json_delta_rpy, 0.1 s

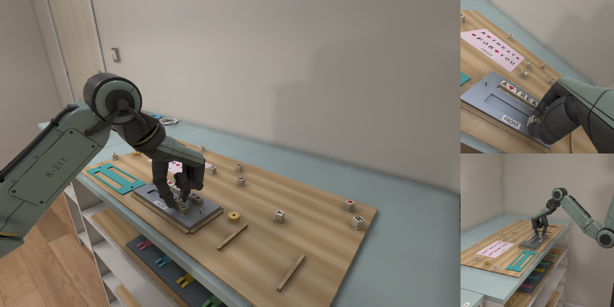R 393 332 913, -4 -7 -100, 63 77 -8, 4, tips 19 38 148, 21 70 151, 8 53 84, -13 49 74. Base. Camera 558 -117 1220, -9 91 -40, 100 10 -1

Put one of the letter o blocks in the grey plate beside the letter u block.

{"arm": {"position": {"x": 1.2, "y": 0.2, "z": -1.1}, "rotation": {"roll": 0.1, "pitch": -0.5, "yaw": -0.5}, "grip": 0.00}}
